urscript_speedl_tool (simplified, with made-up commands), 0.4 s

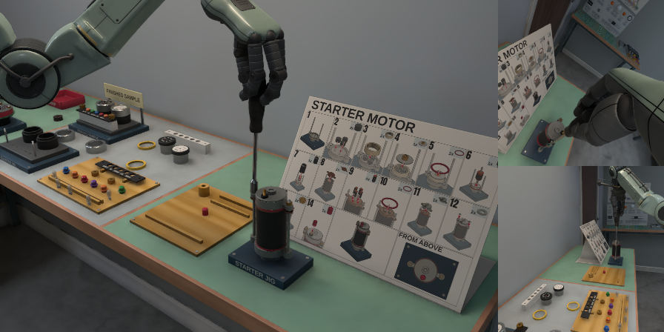R 9 250 841, 0 100 1, 73 1 -68, 20, tips 18 46 149, 27 80 152, 5 90 151, -16 64 143. Base. Camera 580, 0 42 91, 100 1 0

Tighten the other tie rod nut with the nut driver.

speedl(in_tool([0.002, 0.006, 0.000, -0.02, 0.01, 0.38]), a=5)
rq_move(244)
set_thumb([0.000, 0.000, 0.000])
set_index([0.000, 0.000, 0.000])
set_middle([0.000, 0.000, 0.000])
set_ring([0.000, 0.000, 0.000])
set_base([0.000, 0.000, 0.000])
